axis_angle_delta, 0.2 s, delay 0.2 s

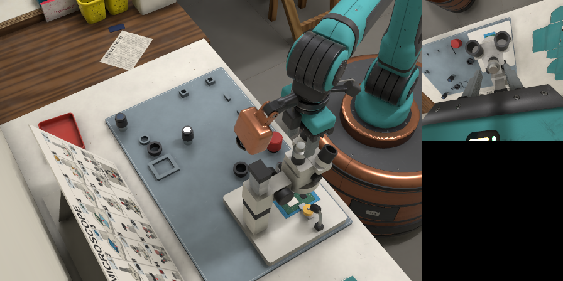R 674 263 276, 1 0 -100, 5 100 0, 49. Camera 1164 743 1183, -30 -51 -80, -85 53 -2

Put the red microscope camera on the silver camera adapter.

position: -2.0 -6.5 1.9; rotation: 0.09 0.10 -0.99 3.0; gripper: 5.6
